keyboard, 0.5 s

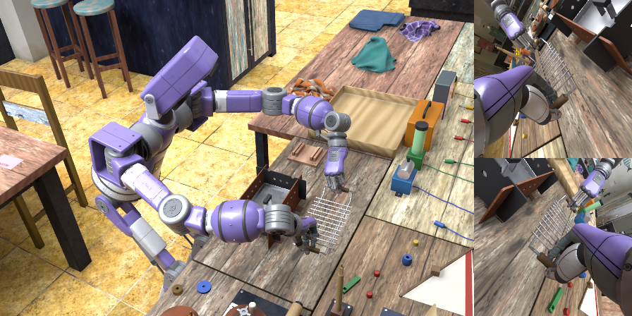R 132 1053 955, 28 95 -14, 46 0 89, 9, tips 15 33 124, 25 56 126, 6 59 125, -10 42 56. L 266 1053 1215, 28 95 -14, 46 0 89, 10, tips 15 -35 124, 24 -59 125, 7 -61 126, -10 -42 56. Base. Camera 1153, -5 60 80, 100 8 0

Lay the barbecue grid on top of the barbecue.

R> a50 r74 w31 l1 x9 ring 0 1 0 L> a48 r74 w30 l1 x10
